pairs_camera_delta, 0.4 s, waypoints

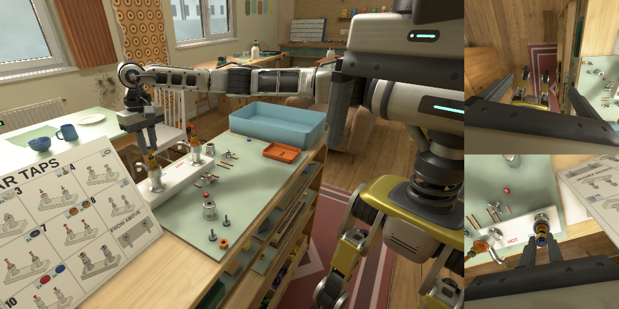R -241 -18 694, 3 87 50, -65 40 -65, 21. L 156 1 233, 3 87 50, -63 -37 68, 110. Base. Camera 513, -4 -87 -50

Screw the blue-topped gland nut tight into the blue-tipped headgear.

R: position x=+0 y=+13 z=+7 grip=-21 | L: position x=+0 y=+0 z=+0 | base forward=+0 left=+0 turn_left=+0.0
